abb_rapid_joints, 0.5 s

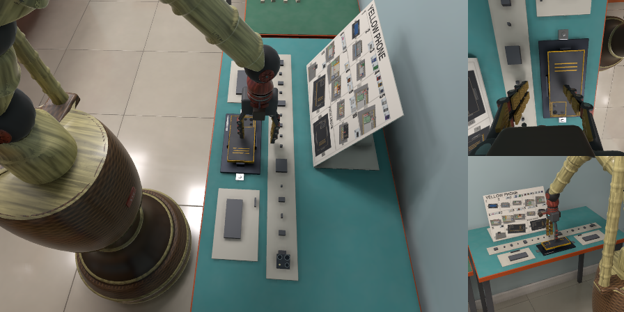R joints -24 24 27 93 0 36 107, 553 233 54, 0 0 -100, -99 -13 0, 79. Torso joints 181. Base. Camera 612 -294 835, -13 49 -86, 98 19 -3
MoveAbsJ [-24.0,24.1,26.6,93.3,-0.2,35.9,107.0], vmax, fine, tool0;
g_MoveTo 79.3;
Set_torso [180.6];
Set_base [0.0,0.0,0.0];

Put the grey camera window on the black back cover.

MoveAbsJ [-22.7,23.0,26.4,93.9,0.1,36.4,105.5], vmax, fine, tool0;
